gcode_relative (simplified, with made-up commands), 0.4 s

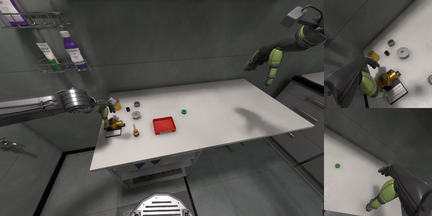R 474 -364 307, 0 0 -100, 100 0 0, 96, tips 15 -12 123, 21 106 124, 4 106 125, -13 107 122, -28 104 102. L 477 256 78, 0 0 -100, -100 -6 0, 78, tips 15 -1 125, 23 -92 126, 6 -95 125, -10 -40 66, -22 -39 60. Camera 104 -2 494, 72 -1 -69, -2 -100 0

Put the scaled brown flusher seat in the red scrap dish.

T2 G91 G1 X-2.3 Y-0.3 Z-0.3 A0.2 B-0.5 C25.2 S53.7
T2 M100 (thumb) 0.5 -8.2 0.4
T2 M100 (index) 0.0 7.9 0.4
T2 M100 (middle) -0.1 10.5 0.5
